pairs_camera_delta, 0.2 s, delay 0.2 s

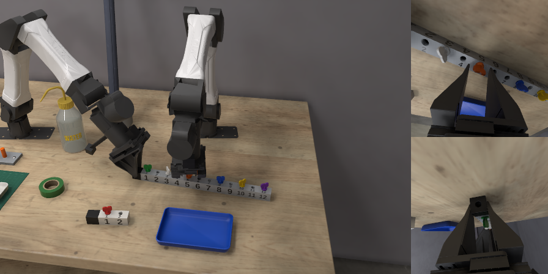R -194 94 1076, 59 73 34, 22 -55 81, 25. L -44 93 1039, -1 83 56, 100 -1 4, 32. Camera 710, 1 -82 -57

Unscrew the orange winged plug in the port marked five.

R: grip=-10 | L: position x=-1 y=+0 z=+0 rotation rx=-0.4 ry=+42.5 rz=+28.7
